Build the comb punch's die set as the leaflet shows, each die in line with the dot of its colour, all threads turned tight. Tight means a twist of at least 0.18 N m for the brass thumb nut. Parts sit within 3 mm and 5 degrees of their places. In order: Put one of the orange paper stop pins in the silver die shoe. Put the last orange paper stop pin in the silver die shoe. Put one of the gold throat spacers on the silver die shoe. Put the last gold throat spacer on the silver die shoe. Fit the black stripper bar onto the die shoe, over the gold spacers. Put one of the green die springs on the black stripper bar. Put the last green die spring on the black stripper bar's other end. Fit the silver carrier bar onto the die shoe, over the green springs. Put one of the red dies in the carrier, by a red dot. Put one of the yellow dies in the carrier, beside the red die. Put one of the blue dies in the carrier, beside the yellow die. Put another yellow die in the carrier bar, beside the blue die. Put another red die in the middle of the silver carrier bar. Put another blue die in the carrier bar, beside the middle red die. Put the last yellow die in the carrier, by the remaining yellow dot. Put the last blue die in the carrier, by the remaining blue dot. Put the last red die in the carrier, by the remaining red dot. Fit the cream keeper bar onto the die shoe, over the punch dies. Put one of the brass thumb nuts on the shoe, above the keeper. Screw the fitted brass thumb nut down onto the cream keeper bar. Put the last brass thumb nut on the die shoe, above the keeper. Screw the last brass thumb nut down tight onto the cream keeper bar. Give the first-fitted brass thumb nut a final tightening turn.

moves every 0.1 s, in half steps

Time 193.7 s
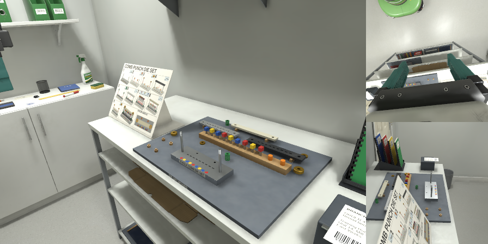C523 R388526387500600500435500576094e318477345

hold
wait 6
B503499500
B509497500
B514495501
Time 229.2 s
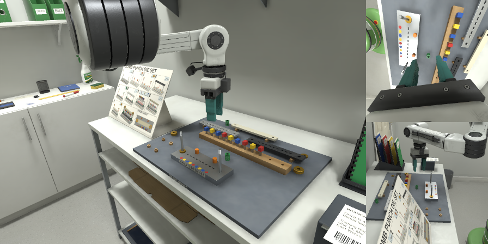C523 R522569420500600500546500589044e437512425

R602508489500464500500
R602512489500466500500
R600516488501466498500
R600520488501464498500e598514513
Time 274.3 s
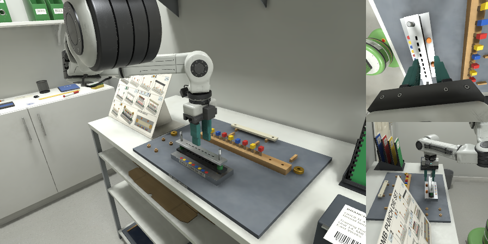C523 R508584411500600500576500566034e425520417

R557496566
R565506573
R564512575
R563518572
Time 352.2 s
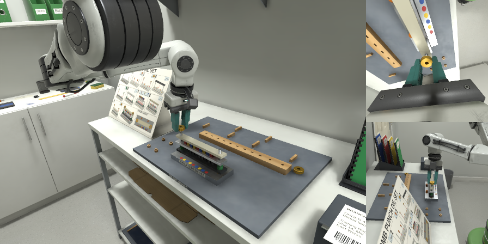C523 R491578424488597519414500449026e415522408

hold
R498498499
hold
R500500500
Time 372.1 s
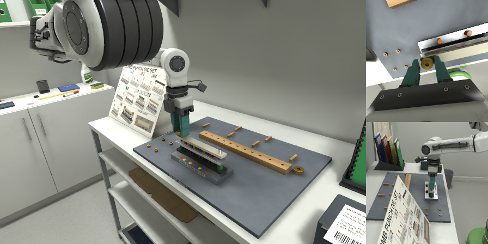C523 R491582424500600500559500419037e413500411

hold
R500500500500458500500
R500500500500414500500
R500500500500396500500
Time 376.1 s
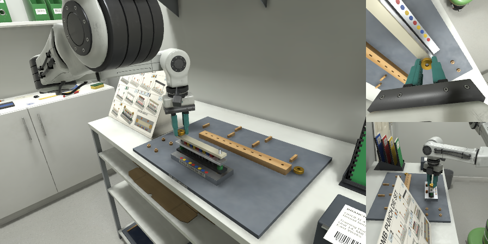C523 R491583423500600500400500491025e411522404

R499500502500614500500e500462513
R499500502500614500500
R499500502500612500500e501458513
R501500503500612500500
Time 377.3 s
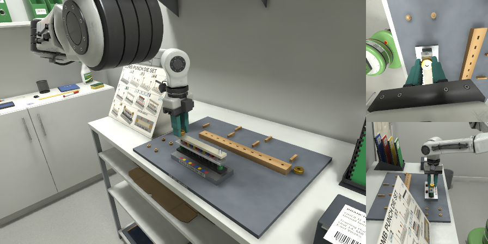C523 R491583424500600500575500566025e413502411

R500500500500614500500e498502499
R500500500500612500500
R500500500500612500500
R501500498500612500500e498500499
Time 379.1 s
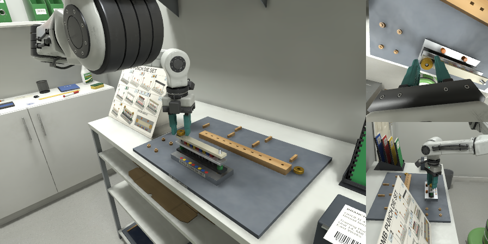C523 R491583423500600500598500481037e412505410

R500498500500388500500
R500498500500388500500e496522494
R500500500500390500500
R500500500500390500500
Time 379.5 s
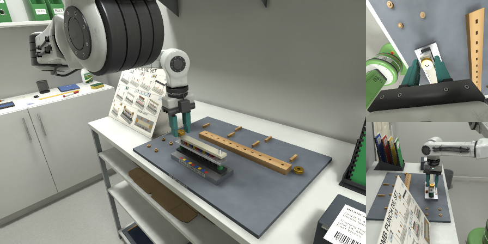C523 R491583424500600500580500560037e411510408

R501500498500388500500
R500500500500388500500
R500500500500388500463
R500500500500388500500e502532490
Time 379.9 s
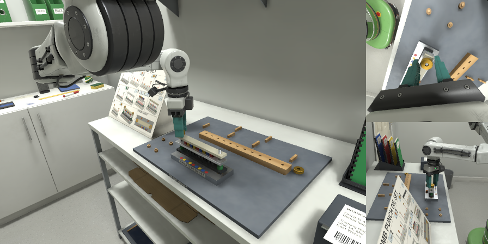C523 R491583424500600500510500600037e410518406

R500500500500404500500
R500500500499482502500
R500500500499564502500
R500500500500604500500e500460513
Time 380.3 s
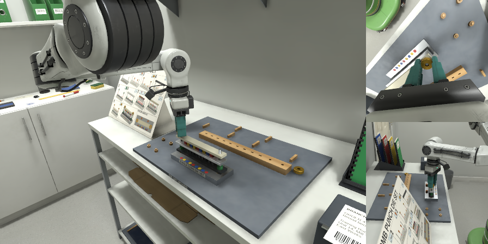C523 R491583423500600500493500600026e411519406

R500500500500612500500
R500500500500612500500
R500500500500612500500
R500500500500612500500
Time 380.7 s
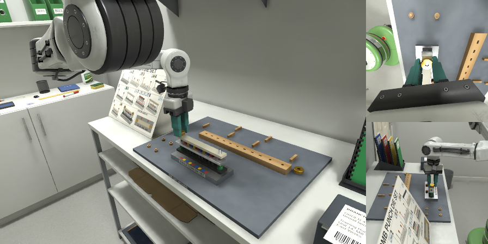C523 R491583423500600500569500573026e411512408

R500500500500612500500
R500500500500612500500e503464510
R500500500500612500500
R500500500500612500500
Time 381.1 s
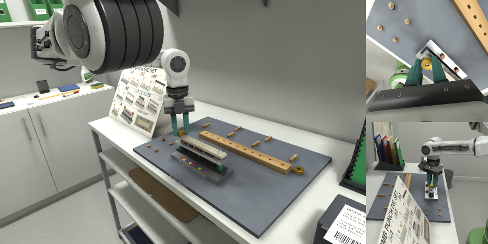C523 R491583423500600500600500498026e412505410

R500500500500612500511
R500500500500612500500
R500500500500604500500
R500500500500566500500e498500499
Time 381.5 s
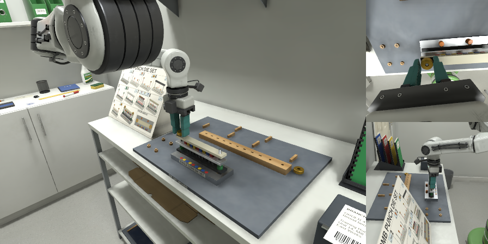C523 R491583423500600500567500426036e413501411

hold
hold
R500498500500500500500
hold
hold
R500500500
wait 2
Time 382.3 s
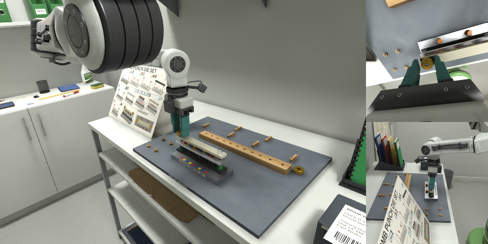C523 R491583424500600500559500419037e413502411

R500478500500500500509
R503458499500498500500
R515456495500490500500e503498503
R532466488500480500500e515530512
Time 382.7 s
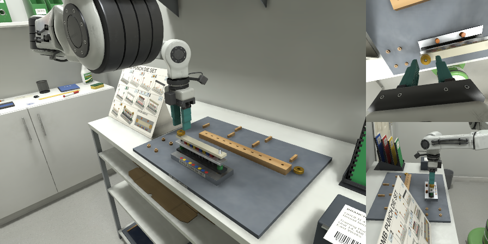C523 R493575423500600500563500422046e413500411

R557482478500462500500e538552529
R579498470500446500500e567564544
R593510466500438500500
R594516464500436500500
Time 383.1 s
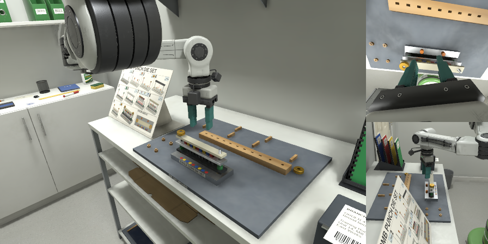C523 R511575416500600500588500453046e425511419

R594522464500436500500e602524548
R594524464500438500500e606524541
R592526464500438500500e604536530
R592526466500438500500
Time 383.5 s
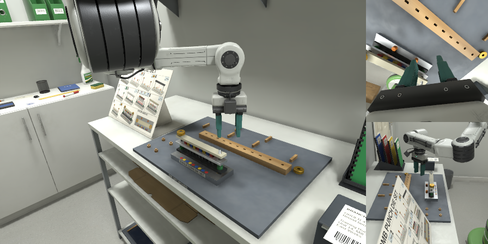C523 R531581409500600500600500498046e448518428

R592528466500438500500
R592530466501438498500
R592530466503438499500
R592532466500438500500
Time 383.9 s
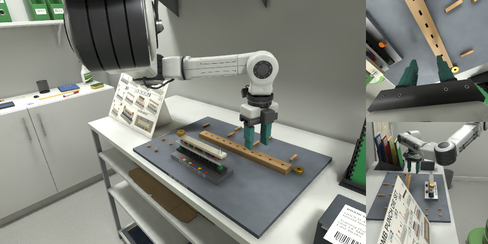C523 R551587401500600500591500542046e470528429

R592534466500438500500
R589534467501440498500e591534478
R587534466501442498500e586530476
R579534470501446498500
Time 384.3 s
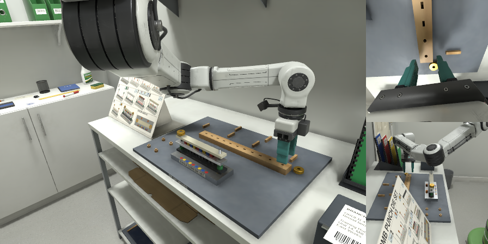C523 R570595394499600500563501577046e490536424

R561528478501458498500
R540520485501472498500
R519510494501486498500
hold
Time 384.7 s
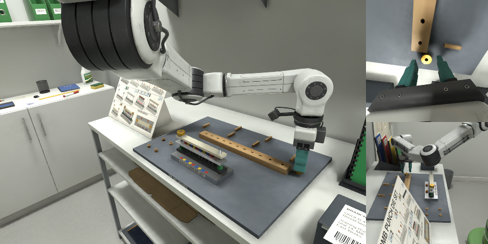C523 R577599391500600500549500587046e499540420

hold
R500498500500500500500
R500500500
R498508499
R496516499
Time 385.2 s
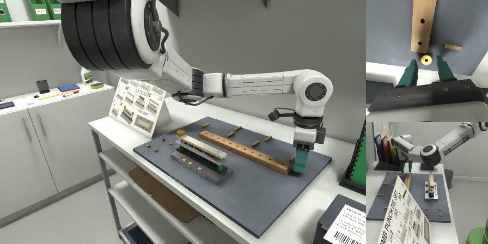C523 R577600391500600500549500587046e499541420

R496520499
R498520499500500500460
R500514500500500500460
R500508500500500500460
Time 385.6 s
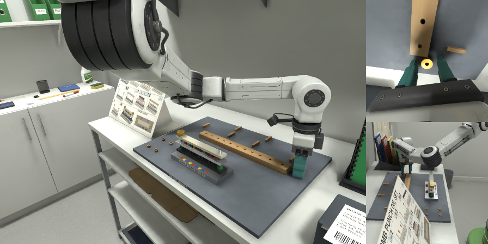C523 R577604391500600500548500587046e499543419

hold
hold
R500498500500500500463
hold
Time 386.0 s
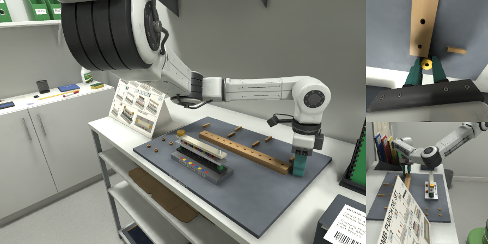C523 R577604391500600500548500587026e499543419

hold
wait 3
R501476498
R498448499
R496420499500494500500e504462518
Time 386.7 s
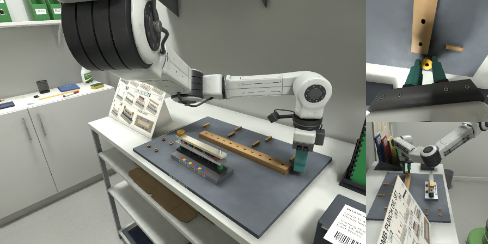C523 R577599391500600500549500587026e499541420

R489404500500486500500
R477400500500464500500e492460521
R461408501500442500500e481446527
R451428501499426502500e469436533
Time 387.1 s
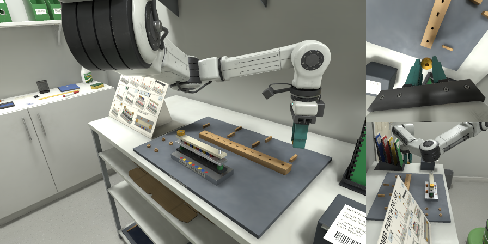C523 R572578391501600500525499597026e497531425

R444448501499418502500e459442530
R441466499499414502500e454462521
R441478497498414499500e451468516
R443488498498414499500e448478513
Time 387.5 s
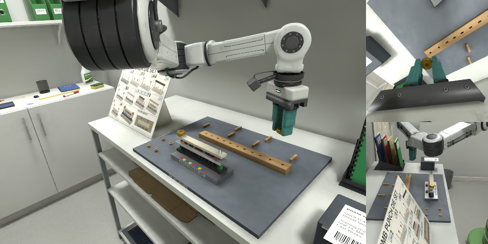C523 R560570391501600500463500593026e487521430

R442492500499414502500e448494508
R442498500499414502500e447500504
R442502500500414500500e445488505
R442504500500412500500e442496502
